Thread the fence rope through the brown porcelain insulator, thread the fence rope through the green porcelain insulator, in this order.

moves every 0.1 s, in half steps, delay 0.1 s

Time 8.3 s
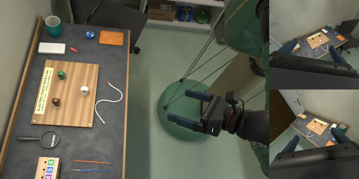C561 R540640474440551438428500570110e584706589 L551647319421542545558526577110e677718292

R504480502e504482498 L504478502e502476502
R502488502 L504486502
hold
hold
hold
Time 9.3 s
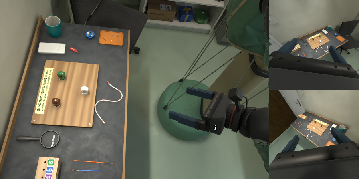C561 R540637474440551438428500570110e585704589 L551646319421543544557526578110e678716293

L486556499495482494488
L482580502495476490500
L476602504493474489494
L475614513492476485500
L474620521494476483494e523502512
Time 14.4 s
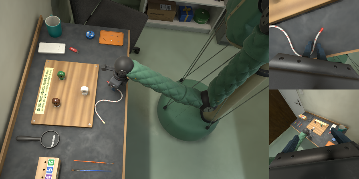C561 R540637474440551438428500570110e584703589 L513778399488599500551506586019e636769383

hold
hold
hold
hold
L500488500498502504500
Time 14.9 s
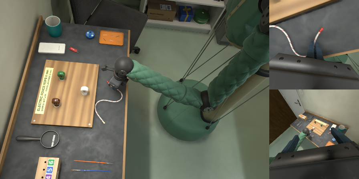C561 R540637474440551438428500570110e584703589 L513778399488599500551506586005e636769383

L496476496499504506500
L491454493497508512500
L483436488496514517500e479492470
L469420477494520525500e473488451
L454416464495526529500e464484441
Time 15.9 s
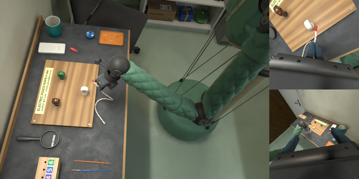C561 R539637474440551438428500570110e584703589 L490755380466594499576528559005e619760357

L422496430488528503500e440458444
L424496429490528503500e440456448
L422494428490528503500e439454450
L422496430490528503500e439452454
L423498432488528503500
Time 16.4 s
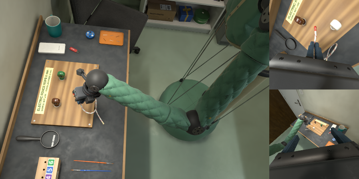C561 R540637474440551438428500570110e584703589 L470755363464593499586533538005e607751345

L420498430488528503500
L423500434488528503500
L423504440488532503500
L431514455492534503500
L450526483504530500500
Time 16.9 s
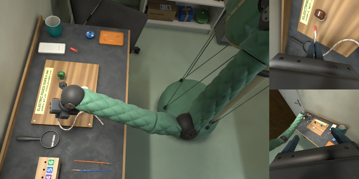C561 R540637474440551438428500570110e584703589 L449757346463593500592537510005e593738336

L467534507516524498500
L486530522518516498500
L498520520512510499500
hold
L505500506
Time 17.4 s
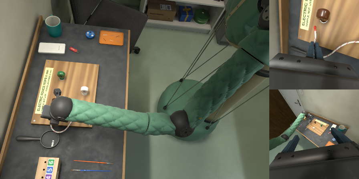C561 R540637474440551438428500570110e584703589 L442765347465593516594535498005e587735337

hold
hold
hold
hold
hold
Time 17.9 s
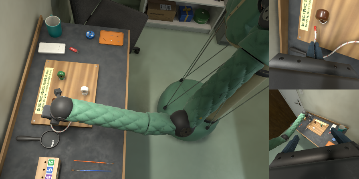C561 R540637474440551438428500570110e584703589 L442765348465593516594535498005e587735338

L502494504
hold
hold
hold
hold
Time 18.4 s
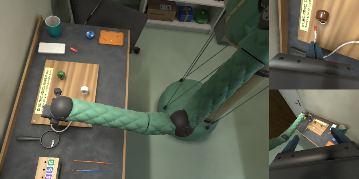C561 R540637474440551438428500570110e584703589 L442764348465593516594535498005e587735338

L504498502502504498500
L504498504504510496500
L505500508507518491500
L503502512509524489500
L503500512507522491500
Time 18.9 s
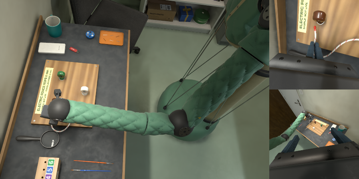C561 R540637474440551438428500570110e584703589 L443765349472593522594531490005e585734338

L505500512505516493500
L503496514
L502496518e483494508
L504496520
L504496520
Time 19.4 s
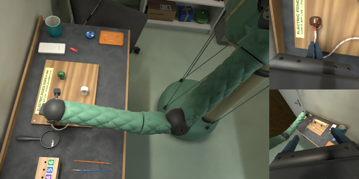C561 R540637474440551438428500570110e584703589 L443766352478594527594528482005e581732338

L503496526
L501496530
L501496532
L503496532
L503494530
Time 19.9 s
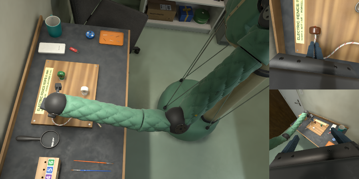C561 R540637474440551438428500570110e584703589 L443766360478594527594528482005e581733341

L502494524
L503496514
hold
hold
hold
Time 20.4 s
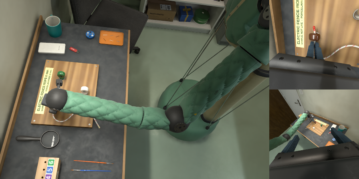C561 R540637474440551438428500570110e584703589 L443766363478594527594528482005e581734342

hold
hold
hold
hold
L502496502
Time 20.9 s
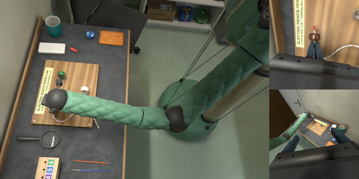C561 R540637474440551438428500570110e584703589 L443766363478594527594528482005e581734342

hold
hold
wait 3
L502496502500500500540
L502496502500500500540
L502494502500500500540
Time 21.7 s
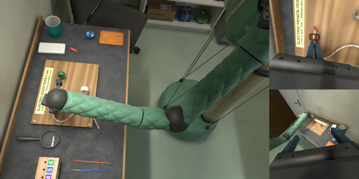C561 R540637474440551438428500570110e584703589 L443766363478594527594528482005e581734342

L502494502500500500540
L502496502500500500525
hold
hold
hold
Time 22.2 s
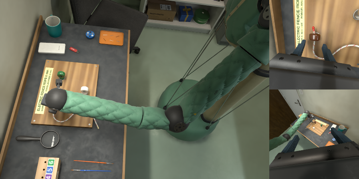C561 R540637474440551438428500570110e584703589 L443766363478594528594528482057e581734342

L504496502498500500500
L503496506496496502500
L501498514492492505500
L500498524487488507500
L501500530481482510500
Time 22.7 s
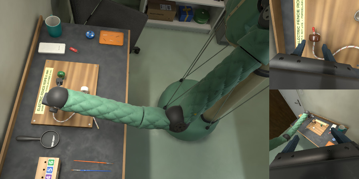C561 R540637474440551438428500570110e584703589 L443766364476594524594528484057e582735343

L500500536477478510500
L500502538477478512500
L502500536479480510500
L503500526485484508500
L500496516489488507500
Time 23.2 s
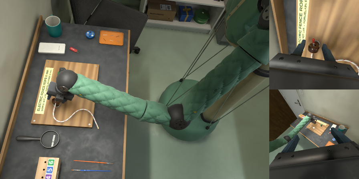C561 R540637474440551438428500570110e584703589 L443768374464593499593536495057e585740348

L501498510
hold
hold
hold
L498494500500500500473
L496492500500500500460
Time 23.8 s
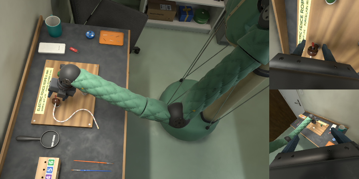C561 R540637474440551438428500570110e584703589 L443768375462592495593538498057e585741349

L498492502500500500460
L500496502500500500460
L502496502
hold
hold
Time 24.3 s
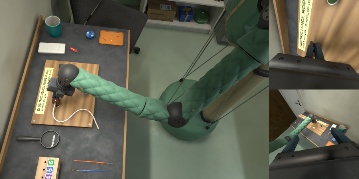C561 R540637474440551438428500570110e584703589 L442767375462592495593538498007e584740350

L502496502
L503496508
L504496518
L505498532
L504500542
L505502546e485500526
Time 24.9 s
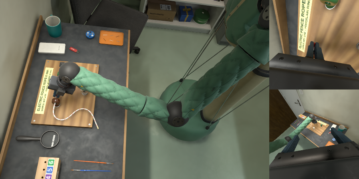C561 R540637474440551438428500570110e584703589 L442768379462592495593538498006e584741351

L507504548
L506504538
L504502524
L503498512
hold
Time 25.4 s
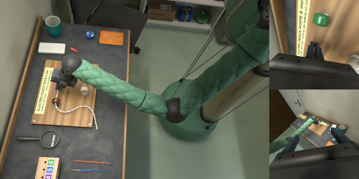C561 R540637474440551438428500570110e584703589 L443769389462592495593538498006e583743356

hold
hold
L502496502498500500522
hold
hold
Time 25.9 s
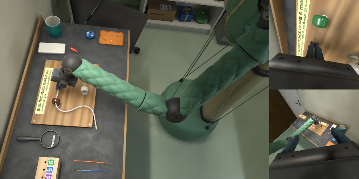C561 R540637474440551438428500570110e584703589 L443769389462592495593538497006e583743356

hold
hold
L503496494
L503496486
L501496474
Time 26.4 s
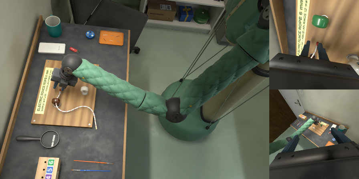C561 R540637474440551438428500570110e584703589 L443769388462592494593538497028e583742355

L502498462
L501498454
L501498456
L503496468
L502496478
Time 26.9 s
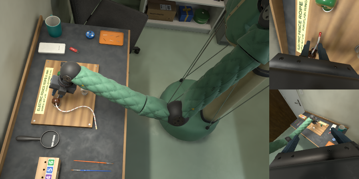C561 R540637474440551438428500570110e584703589 L443770379462592494593538497028e585742351

L501494490
hold
hold
hold
hold
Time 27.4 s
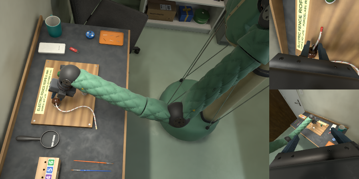C561 R540637474440551438428500570110e584703589 L443770375462592494593538497028e585741350

L502496502500500500472
hold
hold
hold
hold
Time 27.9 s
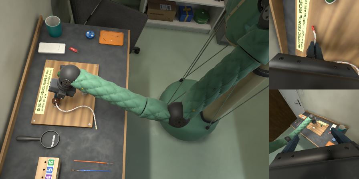C561 R540637474440551438428500570110e584703589 L443770375462592494593538497005e585741350

hold
hold
L503494510502500500500
L504492520504504498500e485494510
L503488528510510495500e479490510
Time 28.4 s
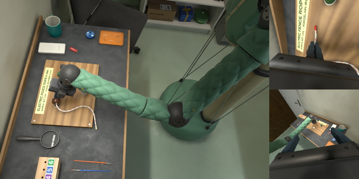C561 R540637474440551438428500570110e584703589 L443769377463593496593537497005e585741350

L501486530517514492500
L501486530525522487500
L503486526527526485500
L504488518525524487500
L503488514523520490500
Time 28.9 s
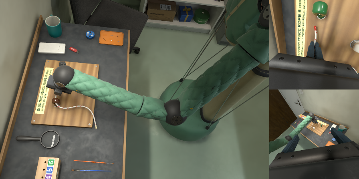C561 R540637474440551438428500570110e584703589 L443767384473595518595529487005e581739352

L503490510515514490500
L503490508510510495500
L503492506
hold
hold
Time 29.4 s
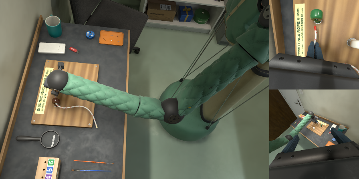C561 R540637474440551438428500570110e584703589 L443766385481593530595526481005e578737353

hold
hold
L503500506504500496500
L503502510507500493500
L503504514509502491500
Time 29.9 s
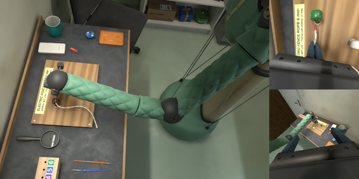C561 R540637474440551438428500570110e584703589 L443766386482593532595524481005e577737353

L506504517509502491500
L504500520
L504496520
L502494520
L502496520
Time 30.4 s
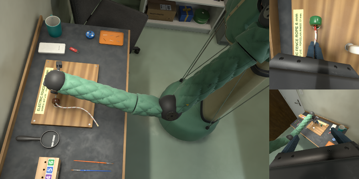C561 R540637474440551438428500570110e584703589 L443768390487592536596521481005e575737356

L502496524
L503496530
L503496534
L503496532
L503496528
